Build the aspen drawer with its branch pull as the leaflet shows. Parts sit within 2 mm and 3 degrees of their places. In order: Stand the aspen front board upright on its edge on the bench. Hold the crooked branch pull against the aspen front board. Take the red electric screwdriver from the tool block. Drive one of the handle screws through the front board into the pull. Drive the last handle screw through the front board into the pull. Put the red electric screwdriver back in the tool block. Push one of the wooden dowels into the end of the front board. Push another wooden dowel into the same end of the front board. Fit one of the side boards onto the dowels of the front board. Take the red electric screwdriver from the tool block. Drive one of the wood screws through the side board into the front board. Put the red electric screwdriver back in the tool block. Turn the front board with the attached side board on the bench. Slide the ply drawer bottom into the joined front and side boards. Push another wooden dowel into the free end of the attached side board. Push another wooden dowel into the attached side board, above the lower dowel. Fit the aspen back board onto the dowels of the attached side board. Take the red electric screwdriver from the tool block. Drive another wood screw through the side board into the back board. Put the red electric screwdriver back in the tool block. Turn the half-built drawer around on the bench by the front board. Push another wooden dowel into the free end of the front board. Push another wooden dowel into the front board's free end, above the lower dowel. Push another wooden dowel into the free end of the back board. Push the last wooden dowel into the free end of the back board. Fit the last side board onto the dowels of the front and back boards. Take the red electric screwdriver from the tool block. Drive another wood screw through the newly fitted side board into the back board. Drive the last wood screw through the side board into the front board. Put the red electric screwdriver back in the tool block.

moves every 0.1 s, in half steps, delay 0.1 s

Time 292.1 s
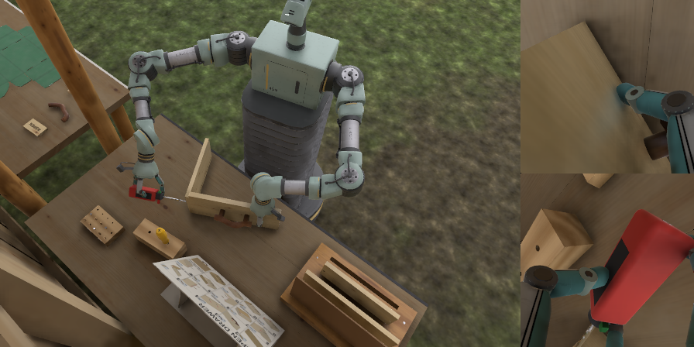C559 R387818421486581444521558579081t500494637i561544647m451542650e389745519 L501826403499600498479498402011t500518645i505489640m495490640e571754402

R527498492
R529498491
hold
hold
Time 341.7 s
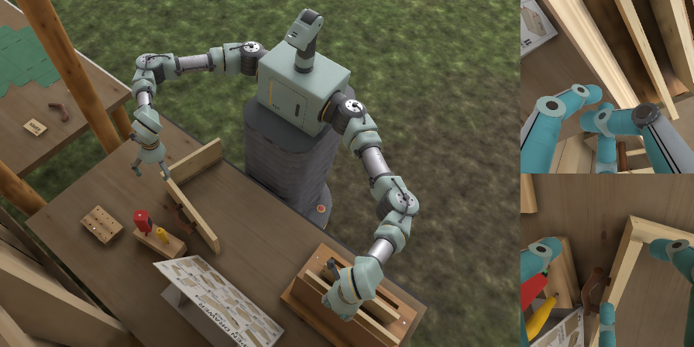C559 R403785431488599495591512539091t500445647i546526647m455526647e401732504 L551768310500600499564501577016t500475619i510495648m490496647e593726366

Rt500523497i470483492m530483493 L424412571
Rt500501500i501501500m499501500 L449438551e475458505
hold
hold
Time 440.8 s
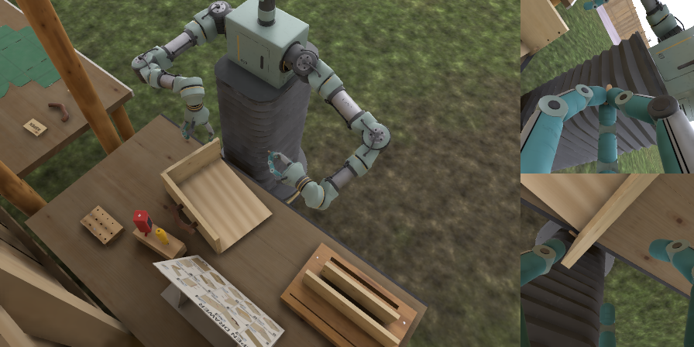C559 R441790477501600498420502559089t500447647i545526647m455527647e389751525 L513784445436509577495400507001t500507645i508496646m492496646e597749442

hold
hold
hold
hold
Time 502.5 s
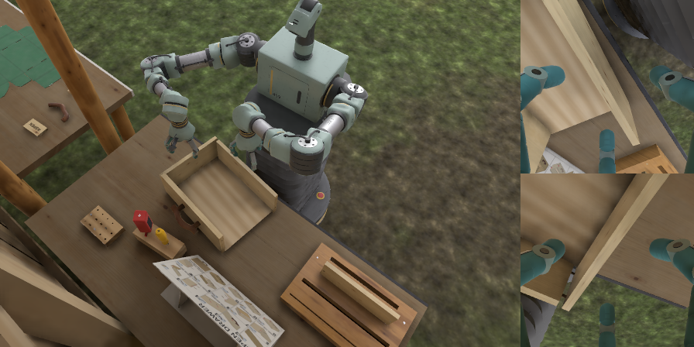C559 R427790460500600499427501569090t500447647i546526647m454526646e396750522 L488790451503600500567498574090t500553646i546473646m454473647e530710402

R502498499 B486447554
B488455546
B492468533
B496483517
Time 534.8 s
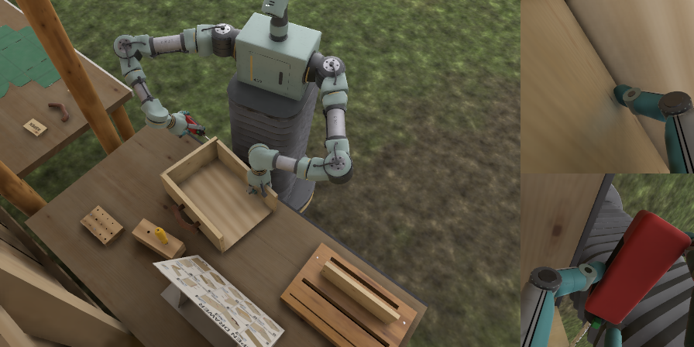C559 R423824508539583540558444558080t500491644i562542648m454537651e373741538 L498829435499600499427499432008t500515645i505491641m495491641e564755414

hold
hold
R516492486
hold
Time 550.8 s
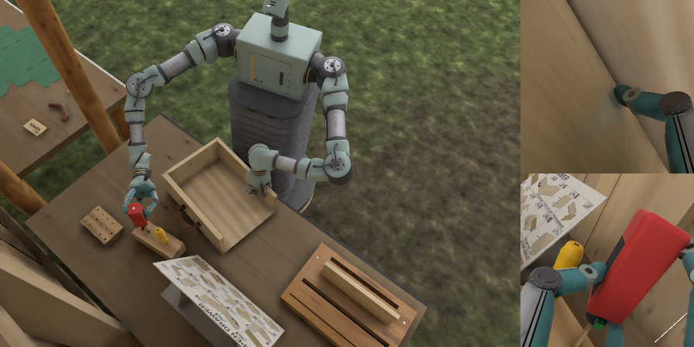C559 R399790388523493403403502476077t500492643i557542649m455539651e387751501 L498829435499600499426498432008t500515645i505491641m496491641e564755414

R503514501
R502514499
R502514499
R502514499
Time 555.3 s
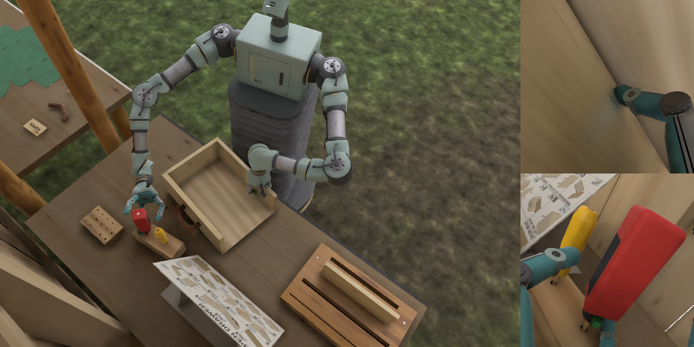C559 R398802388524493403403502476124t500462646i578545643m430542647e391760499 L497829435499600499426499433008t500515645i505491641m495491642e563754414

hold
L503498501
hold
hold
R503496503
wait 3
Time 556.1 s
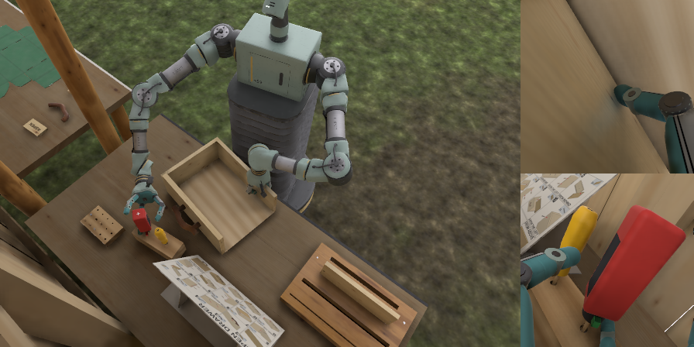C559 R398802388524493403403502476124t500462646i578545643m430542647e391760499 L497829435499600499426499433008t500515645i505491641m495491642e563754414

R502498508 Lt500476486i479516481m522517480
R500498515 Lt500499500i499500500m501500500
R497498528 L503496501t500502500i501499500m499499500
R496498539 L503492501t500502500i502499500m498499500
R493500556e476490535 L503482501t500503499i502499499m498499499
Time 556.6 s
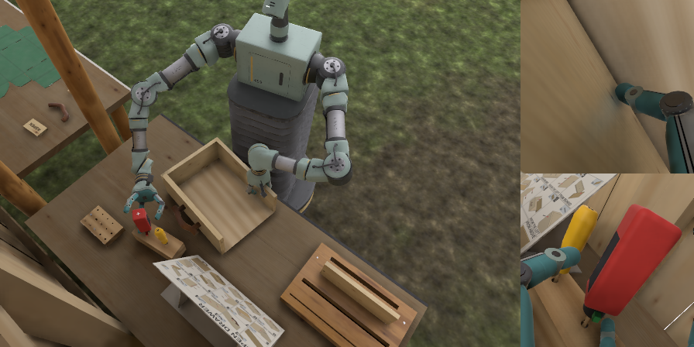C559 R397802390523493403403502476124t500462646i578545643m430542647e390760501 L497829435499600499426499432013t500518646i507489643m493489643e563754414

R488498569 L503466501t500507499i508497501m491497501
R486494579 L502438504t500519500i519493503m481492503
R485482584 L502410504t500525501i527489504m473489504
R494456578 L502384504t500528501i530487503m470487503
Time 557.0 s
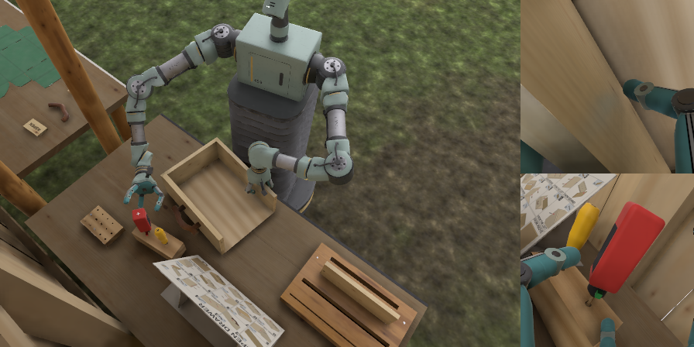C559 R395803400523494403403502477124t500462646i578545643m430542647e385758507 L498824435499600499426499432035t500531646i518486644m482485645e564752414

R500426568500500500500e459454578 L503368503t500518500i523490501m477490501
R510394555 L503360503t500509500i514494501
R515372546 L505362502i507497500
R518360540 L505382502m497499500
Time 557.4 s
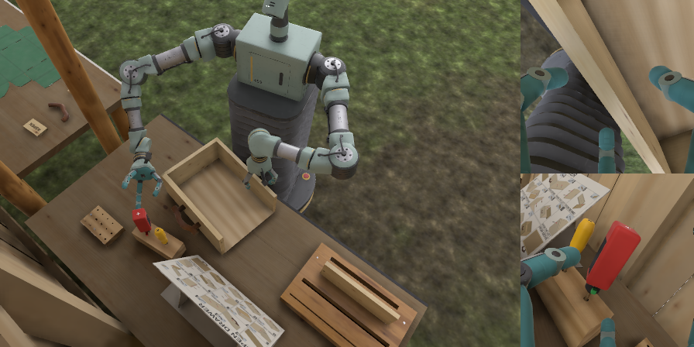C559 R395793410523494403403503477124t500462646i578545643m430542647e379751519 L498805435499600499426498432087t500553646i544474647m456474646e564740413

R519364537 L505408502
R517384532 L503442503
R513410525 L503468503500500500500
R509442516
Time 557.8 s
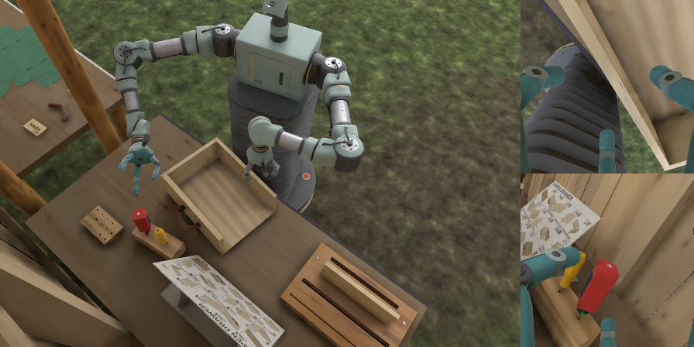C559 R397774415523494403403502477124t500462646i578545643m430542647e374741531 L498791435499600499426499432090t500553647i546473646m454474647e565730413

hold
hold
hold
L503498501
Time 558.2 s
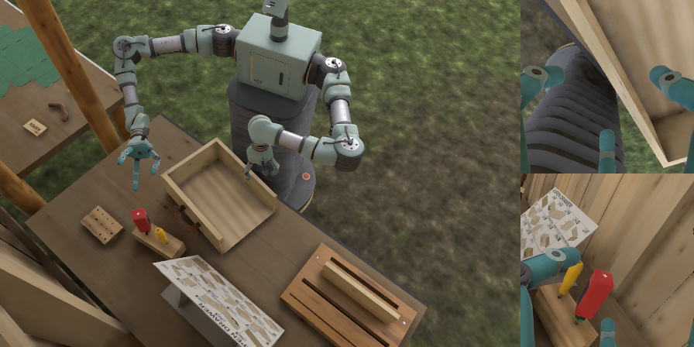C559 R397769416523494403403503477124t500462646i578545643m430542647e374738535 L498791435499600499426498432090t500553647i546473646m454474647e565729413

hold
B499501501
B494506508
B485517520
B474529535
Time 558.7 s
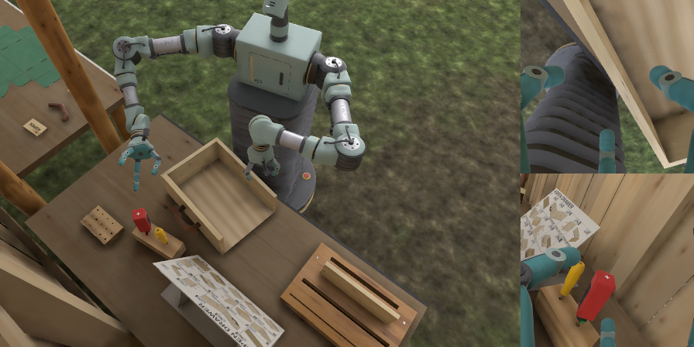C559 R399769415525494403403503475124t500462646i578545643m430542647e374738534 L500791436499600499427499432090t500553647i546473646m454474647e567729414

B465539547
B459544555
B458545556
B461542552
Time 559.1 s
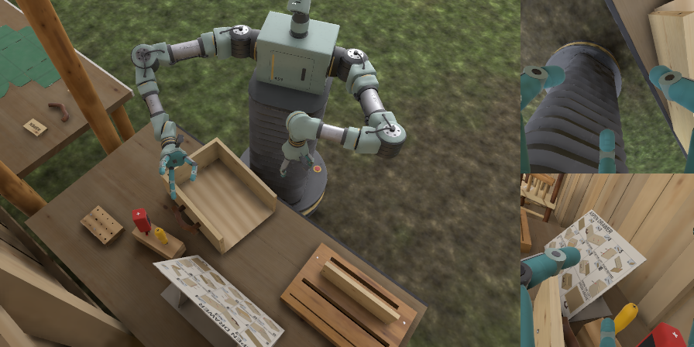C559 R438768408537494407407502463124t500462646i578545643m430542647e393737524 L535790441498600499437498422090t500553647i546473646m454474647e599729426

B468535543
B477525531
B489512516
hold
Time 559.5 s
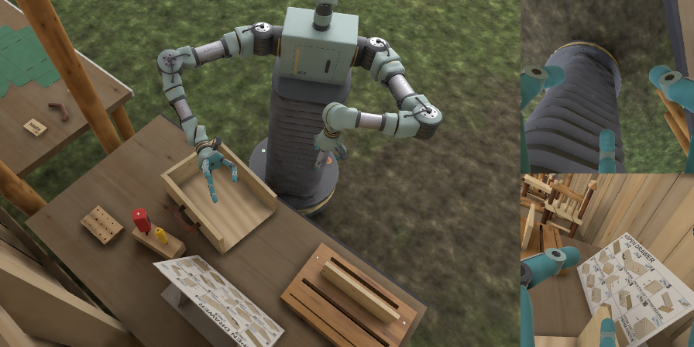C559 R469768406547494412412502453124t500462646i578545643m430542647e414738515 L562790450498600499446498416090t500553647i546473646m454474647e629729444

hold
hold
hold
hold
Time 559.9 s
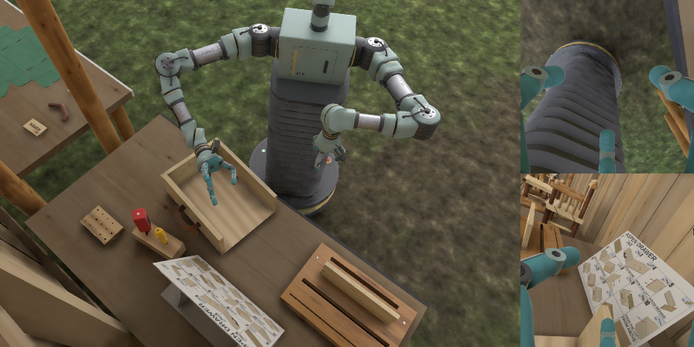C559 R467769405547494412412503453124t500462646i578545643m430542647e415738514 L559791449499600499446499416090t500553647i546473646m454474647e631729445

hold
hold
hold
R500500500
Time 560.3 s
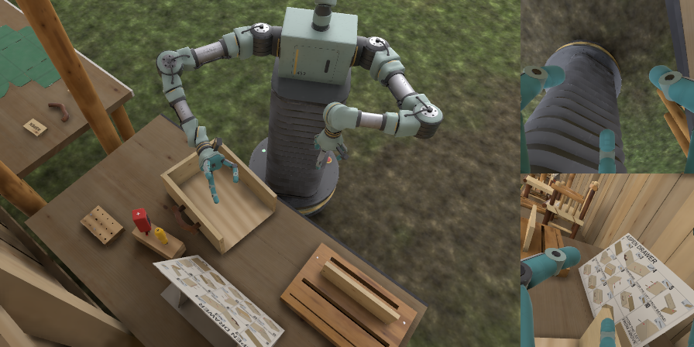C559 R469768406547493412412502453124t500462646i578545643m430542647e415738514 L561790450499600499446498416090t500553647i546473646m454474647e632729445

hold
hold
hold
hold
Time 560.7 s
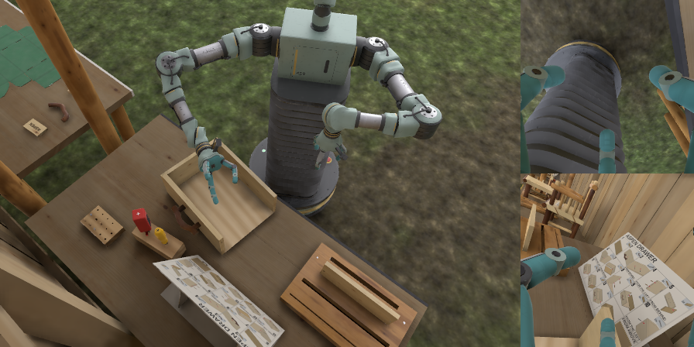C559 R468769406547494412412503453124t500462646i578545643m430542647e415738514 L561791450499600499446498416090t500553647i546473646m454474647e631729445

R494498501503506495500t500486501i491495504m502498500
R486500498508514488500t500484500i483491504m509494500
R469500495514526475500t500487500i484491504m509494500
R454502492520538466500t500494499i488493501m509495499
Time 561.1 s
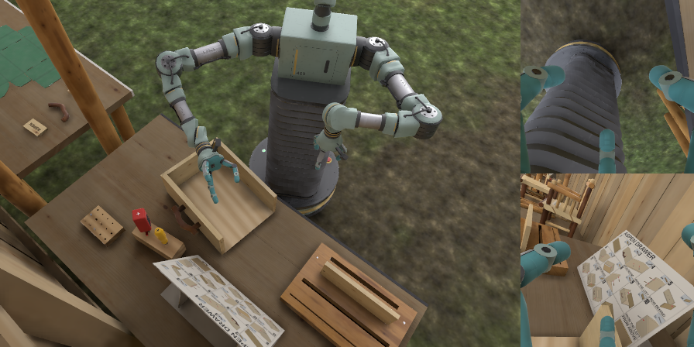C559 R467769405544494410410506456119t500450647i567539646m435538647e415738515 L561791450499600499446498416090t500553647i546473646m454474647e631729445

R442506492527546457500t500497500i490494500m508495499
R436510493531552454500i490494500m509495500
R434514495532554452500t500487500i490494500m510494500
R433516498532556450500i490494500m510494500e502480487
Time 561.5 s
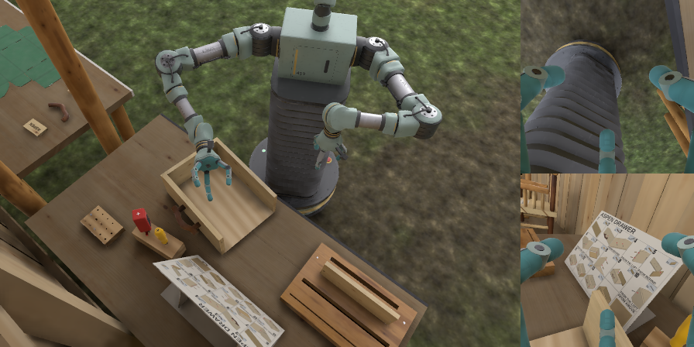C559 R458770404522499402407530479104t500445647i554531647m446532647e414739517 L561791450499600499446498416090t500553647i546473646m454474647e631729445

R433522502534556449500t500507500i484491500m516491500
R434524505534556449500t500503500i498499500m501499500
R437526509534556449500t500506500i500499500m500499500
R437526513534556449500t500501500i504502500m497502500
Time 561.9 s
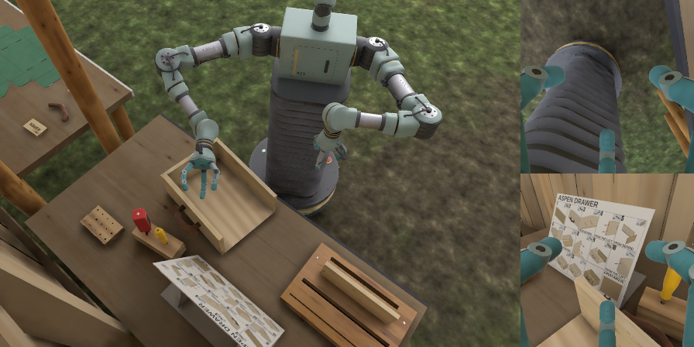C559 R447773403495513401417554511089t500443647i543525647m456525647e415736516 L561791450499600499446498416090t500553647i546473646m454474647e631729445

R440526515534556449500t500503500
R442526518534556449500t500506499i492496499m508496499
R447528520534556449500t500524496i469482492m530482492
R449528523533556447500t500501500i501501500m499501500
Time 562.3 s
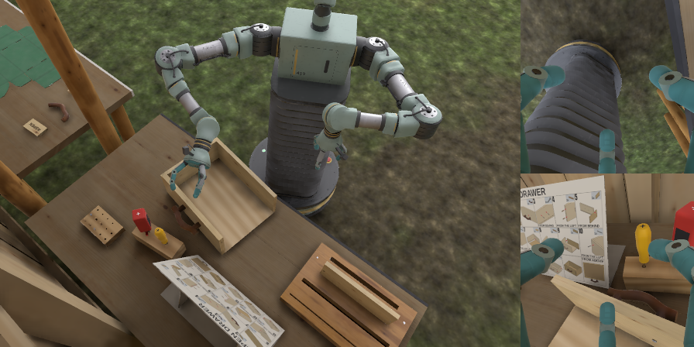C559 R436778405474534410441568543084t500447646i542524647m458525646e415733514 L561791450499600499446498416090t500553647i546473646m454474647e631729445

R454530526533556447500m491505501
R456528528533558447500
R462528529534556449500
R467524530534556449500e521464468
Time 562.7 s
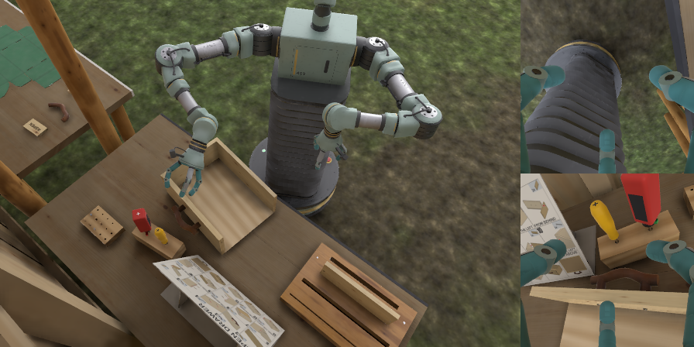C559 R428784409462556427476570567087t500448647i544526647m456526647e417729511 L561791450499600499446498416090t500553647i546473646m454474647e631729445

R469524532532556450500
R473522533532556450500
R478522534532556450500
R480520534534556449500
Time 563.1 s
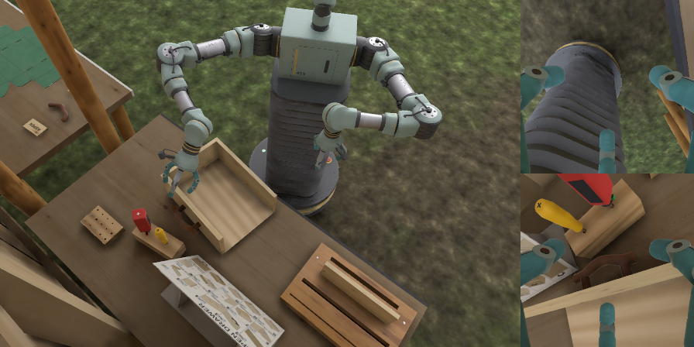C559 R423788414462577449514560579090t500447647i546527647m454526647e419724508 L561791450499600499446498416090t500553647i546473646m454474647e631729445

R485518533533556447500
R487514533534556449500
R493512532532554450500
R495510529530552452500
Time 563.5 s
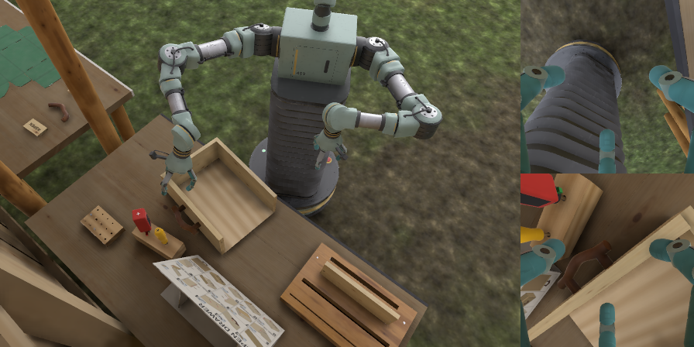C559 R420792420473592473550537578090t500447647i546527647m454526647e422722504 L561791450499600499446498416090t500553647i546473646m454474647e631729445

R498506525525542459500
R500502520519534468500
hold
hold
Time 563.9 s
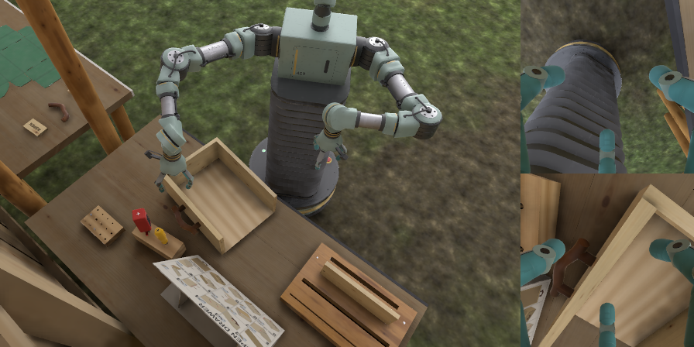C559 R420794423489599490572515568090t500447647i546527647m454526647e425722499 L561791450499600499446498416090t500553647i546473646m454474647e631729445

hold
hold
hold
R502512502
R501528504502500500500
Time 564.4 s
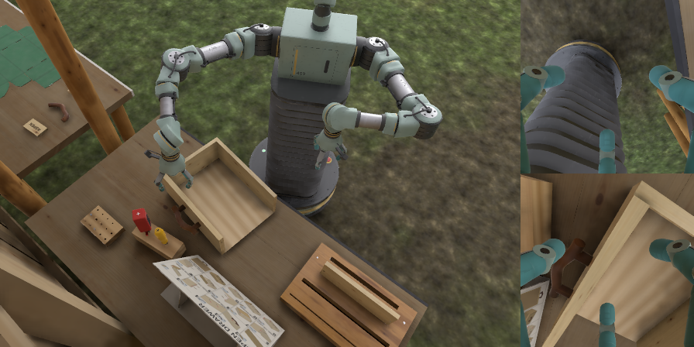C559 R420794424491599492574512566090t500447647i546527647m454526647e425722499 L561791450499600499446498416090t500553647i546473646m454474647e631729445

R498558502
R496584501e510546478
R493604497e514558473
R493612495e517564471
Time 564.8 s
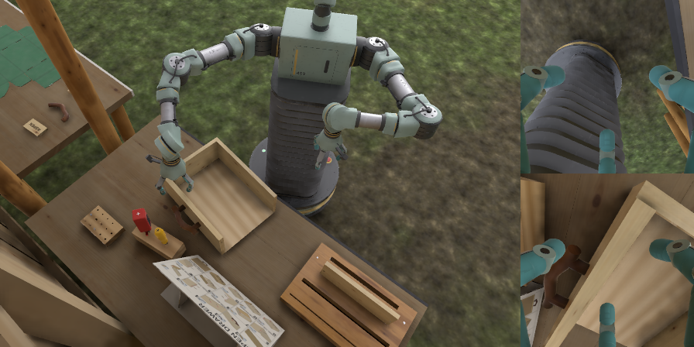C559 R419803424491599493574511566090t500447647i546527647m454526647e425726498 L561791450499600499446498416090t500553647i546473646m454474647e631729445

R491602493e517566471
R493588493e521558470
R491562493
R493542493
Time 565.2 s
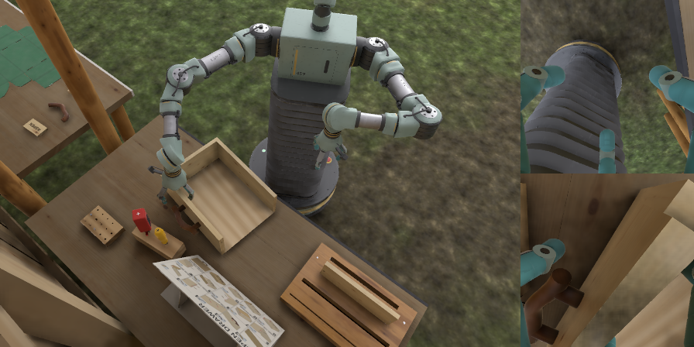C559 R418818423492599493574511566090t500447647i546527647m454526647e427735494 L561791450499600499446498416090t500553647i546473646m454474647e631729445

R493524495
R495514497
hold
hold
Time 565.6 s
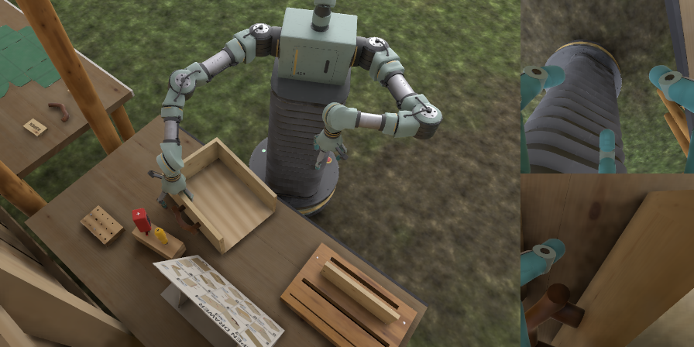C559 R416823422492599493574511566091t500447647i546527647m454528647e429739492 L561791450499600499446498416090t500553647i546473646m454474647e631729445

Ri500499500
Ri500498500m500498500
hold
Rm500497500
Rt500512500i499498500m501497500
Rt500532500i499496500m502496500
Ri498495500m502494500
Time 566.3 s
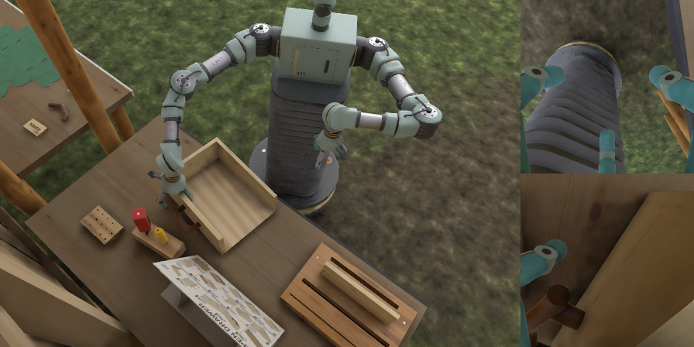C559 R416823421492599493574511566087t500453647i546528647m454528647e429739492 L561791450499600499446498416090t500553647i546473646m454474647e631729445

Rt500539488i498494499m503493499
Rt500541476i497493499m503492499
Rt500537474
Rt500530475i497495500m503493500
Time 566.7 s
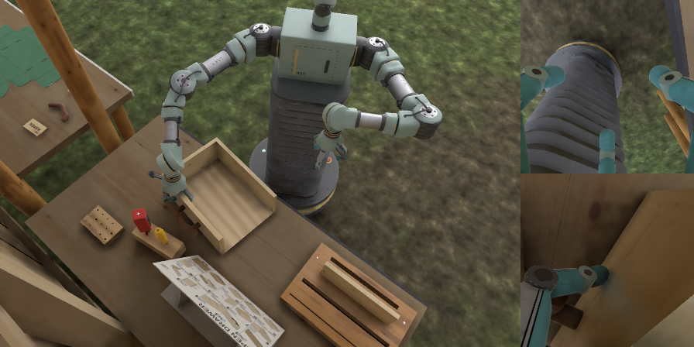C559 R416824421491599493574511566057t500495638i545526646m455526646e429739492 L561791450499600499446498416090t500553647i546473646m454474647e631729445

Rt500529474i497493501m503491501
Rt500528473i497490501m503488501
Ri497486501m503485501
hold
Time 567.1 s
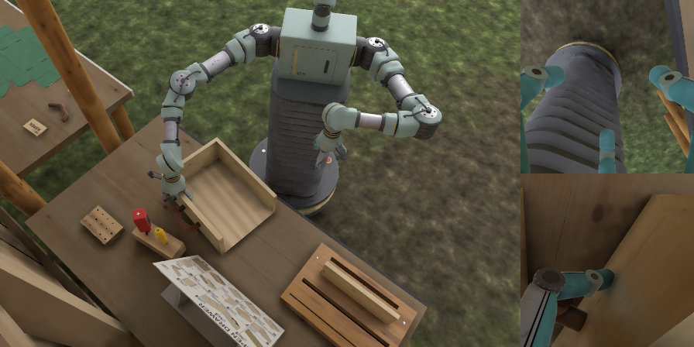C559 R416824421491599492574512566057t500500637i545530646m454530646e429739492 L561791450499600499446498416090t500553647i546473646m454474647e631729445

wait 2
R504496511502504498500
R501496520502508498500
R498496537502514498500
R495496552502520498500
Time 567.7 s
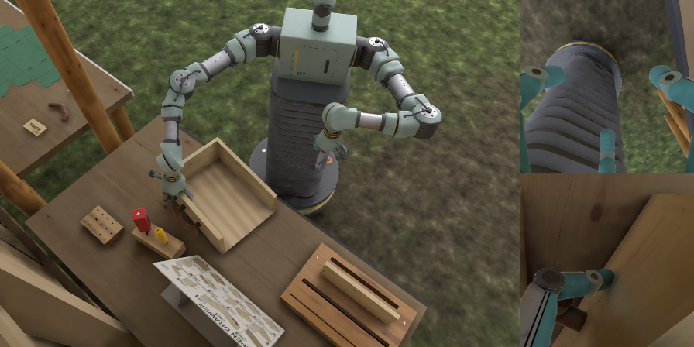C559 R416824422491599492575512565057t500500637i545529647m454530647e429739492 L561791450499600499446498416090t500553647i546473646m454474647e631729445

R490494571502528498500
R488494585502536498500
R491494597502544498500
R495494600502548498500i500495499m500492499
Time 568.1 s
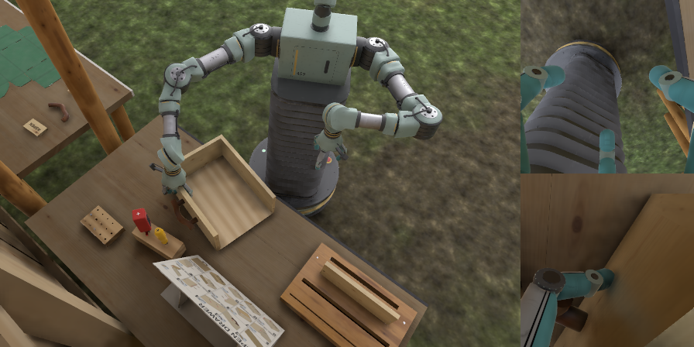C559 R415824430490599493581512557057t500500637i545529647m455530647e423737499 L561791450499600499446498416090t500553647i546473646m454474647e631729445

R501494599502550498500i500492499m500488499
R507494596502552498500i500490498m500484498
R514494593504552497500i499486498m500478497
R520494590503554495500i499482499m500474497e474506559
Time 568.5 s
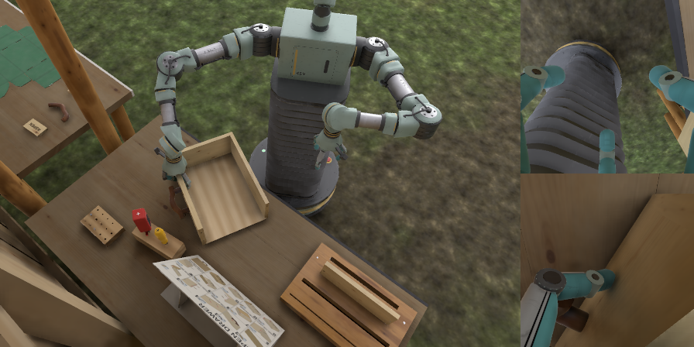C559 R414824444488599495592513536058t500500637i546530646m455532646e417734511 L560791450499600499446498416090t500553647i546473646m454474647e631729445

R527492587503554495500i498480499m501472497e476510561
R533492584501554496500
R538492579502554498500
R544492576502554498500
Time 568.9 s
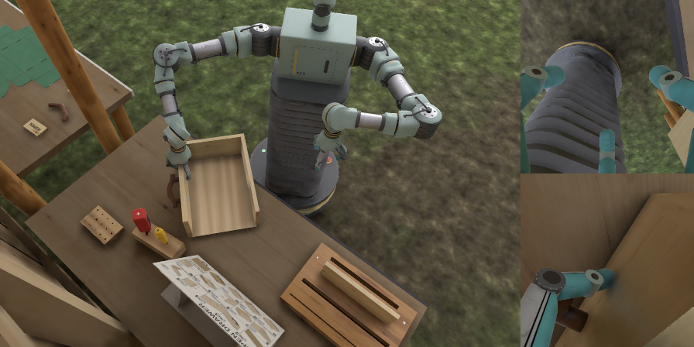C559 R417824457488599499598512512057t500500638i546528646m454530646e413734521 L561791450499600499446498416090t500553647i546473646m454474647e631729445

R549492571502554498500
R554492566502556498500e491506530
R559492561502556498500
R565492556502556498500
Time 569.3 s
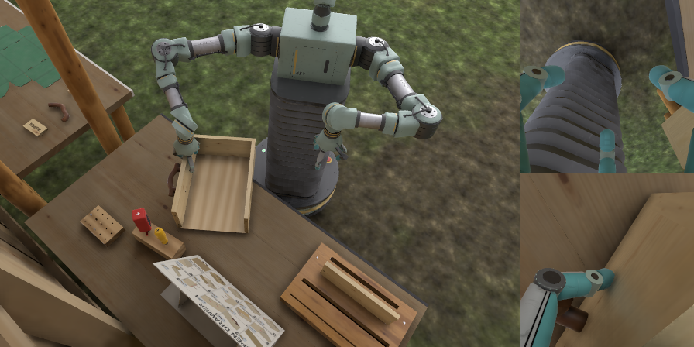C559 R423824468488599502598513487057t500500638i546528646m455530646e411734528 L561791450499600499446498416090t500553647i546473646m454474647e632729445

R567490549502556498500
R573490544502554498500
R575490536500554498500
R580490531500554498500
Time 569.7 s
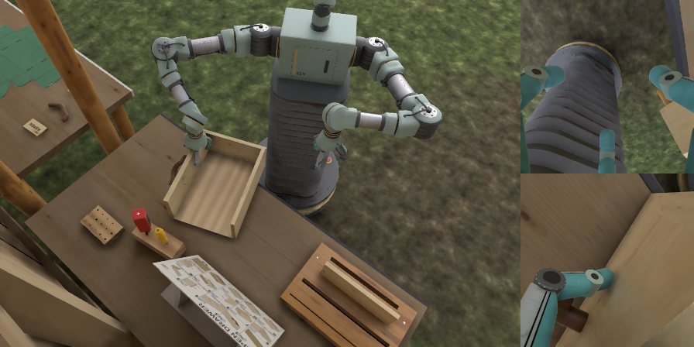C559 R433823476488599505592513462057t500500638i546528646m454530646e410735530 L561791450499600499446498416090t500553647i546473646m454474647e632729445

R583490522500556498500
R586490517500556498500i499496501m500492502
R589490509499556496500i498495501m500488502
R592490504499556496500i498492502m500484503
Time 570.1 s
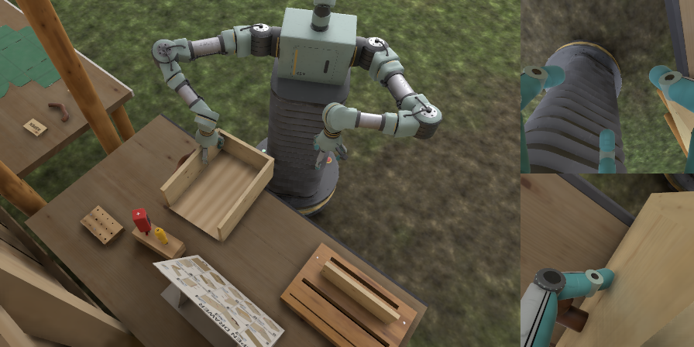C559 R445823480490599508579513440057t500500638i546529646m454531646e411734525 L561791450499600499446498416090t500553647i546473646m454474647e631729445

R595490496499554496500i497487501m501477501
R598492491497554496500i497482500m501472499
R599492485497554496500i497478499m503470497
R600492478497554496500
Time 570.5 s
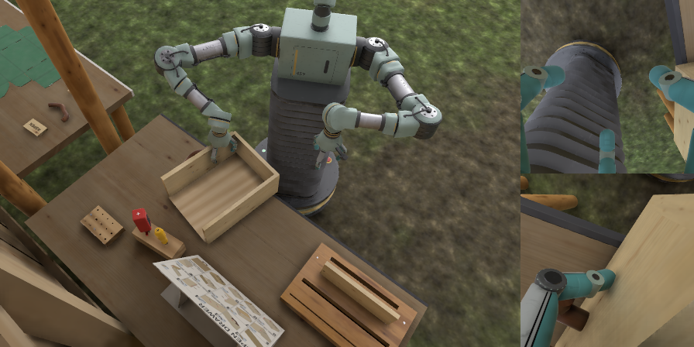C559 R458823479492599511560514422058t500501637i546530648m454532648e415733514 L561791450499600499446498416090t500553647i546473646m454474647e631729445

R598492471498554498500
R599492464500554498500
R596492459500554498500
R596492455500554498500
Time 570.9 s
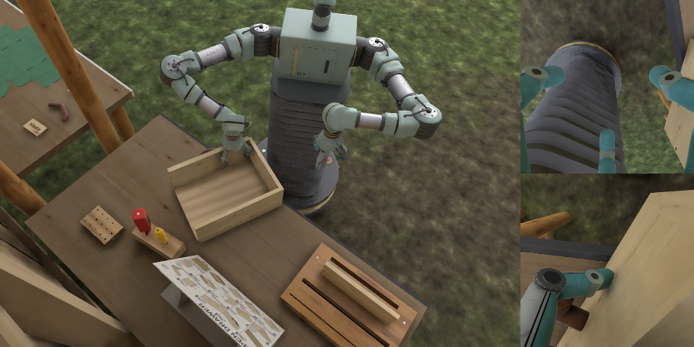C559 R473823476495599512539513409057t500500638i546528648m455531648e422732501 L561791450499600499446498416090t500553647i546473646m454474647e631729445

R593492449498552498500
R592492445498550498500
R589492442498550498500
R587492438498548498500
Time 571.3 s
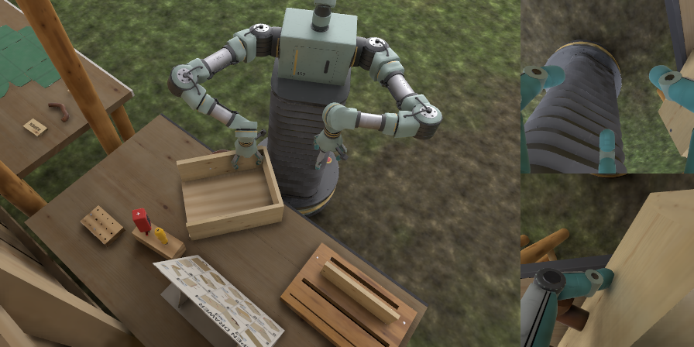C559 R486823468498599513516513402057t500500638i546528648m455531648e432731488 L561791450499600499446498416090t500553647i546473646m454474647e631729445

R584492435500548498500
R584492433498546498500
R581490429498546498500
R579490427498544498500
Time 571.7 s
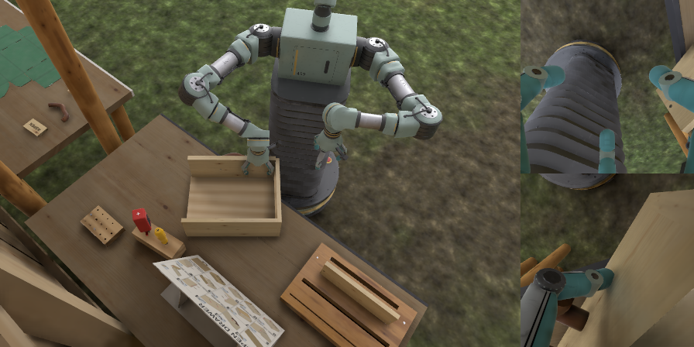C559 R499823458501599513493513401057t500500638i546528648m455531648e443731478 L561791450499600499446498416090t500553647i546473646m454474647e631729445

R574490424498544500500
R572490422498542500500
R569490421498542500500
R567486419498540498500i499498498m500493498
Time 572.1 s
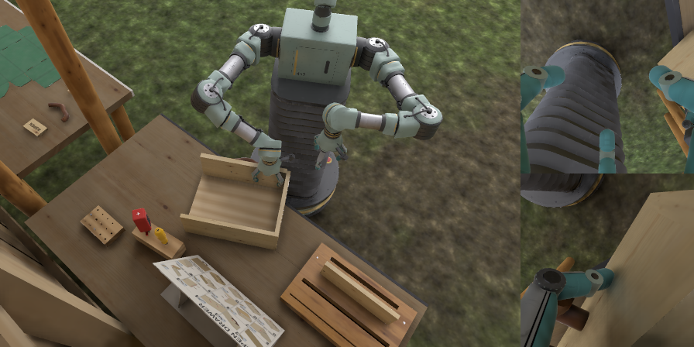C559 R511823447504599513473513405057t500500638i546528648m455531648e455731471 L561791449499600499446498416090t500553647i546473646m454474647e631729445

R565486418498540498500i498496497m500489496
R564486416498538500500i498494496m499485495
R562488414496536501500i497487496m499478495
R560486414496534503500i497481497m501473496
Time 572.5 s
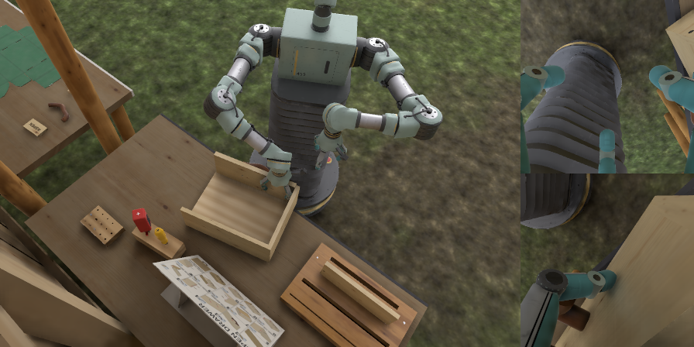C559 R520823435507599513455515412061t500502637i546532645m454533645e466732465 L561791449499600499446498416090t500553647i546473646m454474647e631729445

R559488417494532503500i497476499m504471498
R555488419496530503500
R548492429496526503500
R540492438496522503500
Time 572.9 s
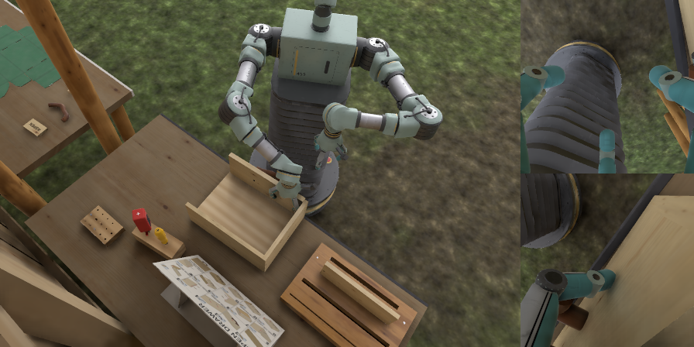C559 R529822422509599512441515421058t500501638i546531645m453530645e479735461 L561791450499600499446498416090t500553647i546473646m454474647e631729445

R531492454496518501500
R523492468498514500500
hold
R507490491
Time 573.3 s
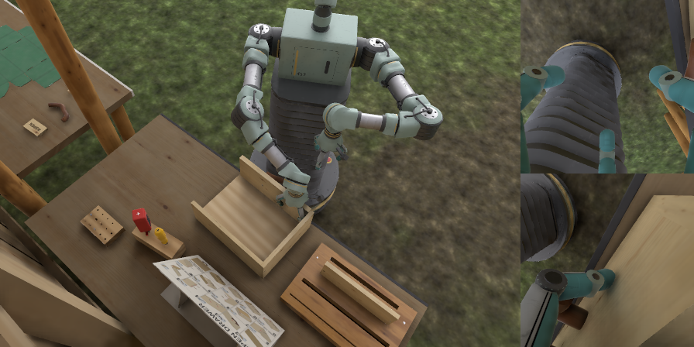C559 R535822413510599510433514427058t500501638i545530645m453530645e488738459 L561791449499600499446498416090t500553647i546473646m454474647e631729445

hold
hold
hold
hold
hold
